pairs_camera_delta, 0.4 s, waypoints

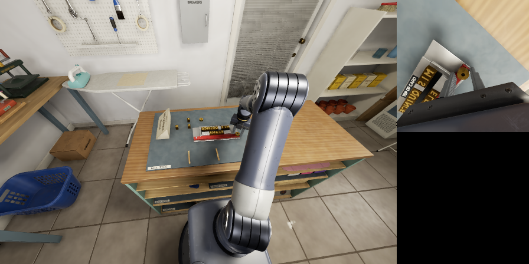R 240 6 808, 0 66 75, 87 37 -32, 35. Base. Head -6 49. Camera 655, 0 -66 -75

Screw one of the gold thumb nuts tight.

position x=+1 y=+0 z=+0 rotation rx=-0.1 ry=-33.0 rz=-37.4 | base forward=+0 left=+0 turn_left=+0.0
